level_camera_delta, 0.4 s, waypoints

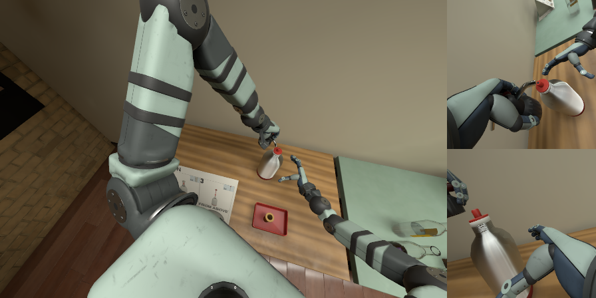R 279 633 298, -77 34 55, 56 -6 83, 81, tips 13 -31 89, 18 110 89, 3 111 90, -10 111 87. L 178 499 357, 0 100 1, -89 0 -45, 42, tips 14 -11 105, 18 -63 105, 3 -67 106, -11 -63 102. Base. Head 40 58. Camera 774, 0 85 53, 100 0 0

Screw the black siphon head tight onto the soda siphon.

R498509503507513520500t500500500i500500500m500500500r500499501 L549494478498500500485t501464489i499519495m501514496r501505499 B500499500 E499500
